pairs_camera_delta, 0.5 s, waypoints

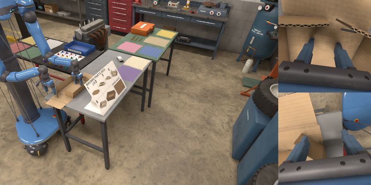R -775 -6 1606, -2 79 62, -92 -25 29, 80. L -586 -86 1779, -5 78 63, 92 28 -27, 50. Base. Camera 1093, 6 -78 -62

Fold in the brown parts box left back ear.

R: position x=+36 y=-18 z=+24 rotation rx=+0.6 ry=-1.2 rz=+1.7 grip=+1 | L: position x=+0 y=+6 z=+5 rotation rx=+0.0 ry=+0.1 rz=+0.0 | base forward=+0 left=+0 turn_left=+0.0
